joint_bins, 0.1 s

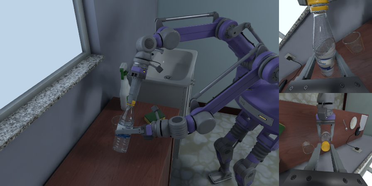R joints -4 44 81 24 57 42, 740 -39 229, 42 38 -82, 59 57 57, 30. L joints -5 55 121 75 25 64, 807 4 120, 85 -49 -21, -51 -64 -57, 55. Torso joints 299. Camera 939 615 728, -28 -78 -56, -94 35 -2

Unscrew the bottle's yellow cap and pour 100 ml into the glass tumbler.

128 127 129 129 127 88 1 129 128 125 126 133 127 155 128
